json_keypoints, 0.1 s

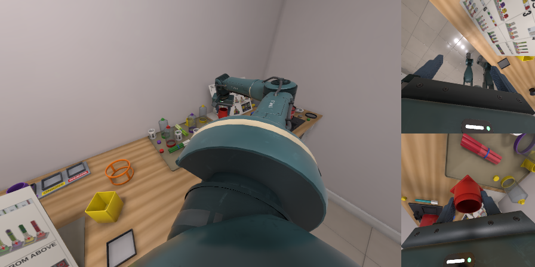R 194 -811 189, -2 -35 -94, 100 -3 -1, 57. L 472 236 385, 0 0 -100, 0 -100 0, 110. Base. Head -69 37. Camera 60 -81 569, 29 -75 -60, -93 -36 0
{"right": {"points": [196.6, -768.8, 301.7, 155.7, -809.6, 189.7, 233.0, -811.7, 188.9]}, "left": {"points": [472.5, 235.7, 505.4, 472.5, 170.8, 385.4, 472.5, 300.8, 385.4]}, "base": [0.0, 0.0, 0.000], "head": [-1.204, 0.641]}

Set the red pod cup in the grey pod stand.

{"right": {"points": [194.7, -760.2, 320.6, 156.3, -800.6, 208.4, 228.2, -802.5, 207.5]}, "left": {"points": [472.5, 235.9, 505.0, 472.5, 170.9, 385.0, 472.5, 300.9, 385.0]}, "base": [0.1, 0.2, 0.000], "head": [-1.203, 0.640]}
